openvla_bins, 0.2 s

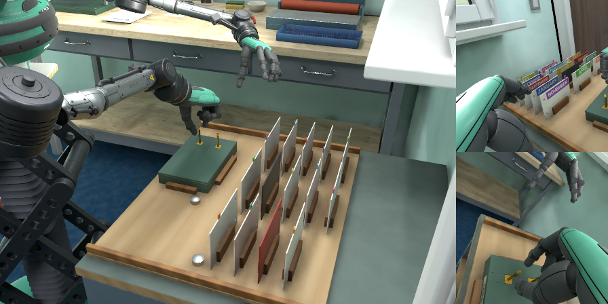R -63 -60 1051, 11 78 62, 65 -53 54, 10, tips 22 29 124, 21 65 126, 6 43 74, -10 40 67, -21 39 61. L 67 -193 1177, -10 99 -12, -58 4 81, 96, tips 15 12 123, 21 -106 124, 4 -106 125, -13 -107 122, -28 -104 102. Base. Camera 580, 0 -86 -52

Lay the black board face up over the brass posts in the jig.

137 125 109 134 145 140 26 128 128 128 128 128 128 128 128 128 128 128 128 128 128 128 128 128 128 128 128 128 255 128 128 128 128 128 128 128 128 128 128 128 128 128 128 128 128 128 128
